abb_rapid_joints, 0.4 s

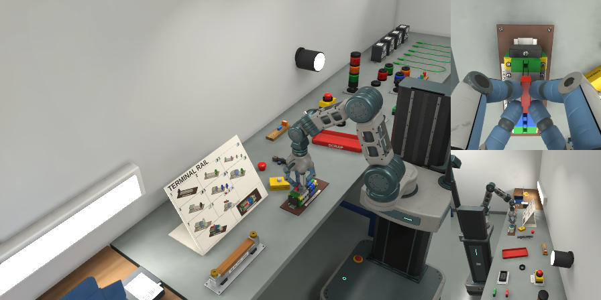R joints -1 88 13 120 2 46 47, 235 -327 895, -2 -1 -100, -71 -71 3, 15, tips 0 -17 155, 17 0 155, 0 17 155, -17 0 155. Torso joints 568. Base. Camera 1412 393 2015, -60 -57 -56, -64 76 -9
MoveAbsJ [-1.1,87.9,13.1,120.1,2.1,46.1,46.6], vmax, fine, tool0;
g_MoveTo 15.4;
Set_thumb [0.0,-17.5,154.9];
Set_index [17.3,0.0,155.4];
Set_middle [0.0,17.0,155.4];
Set_ring [-17.5,0.0,155.2];
Set_torso [567.6];
Set_base [0.0,0.0,0.0];

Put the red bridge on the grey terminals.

MoveAbsJ [-3.1,89.9,15.7,119.2,2.0,44.4,46.7], vmax, fine, tool0;
g_MoveTo 0.9;
Set_thumb [0.0,-6.5,149.9];
Set_index [-2.6,-2.0,144.1];
Set_middle [2.0,-5.0,142.4];
Set_ring [5.5,-2.0,142.2];
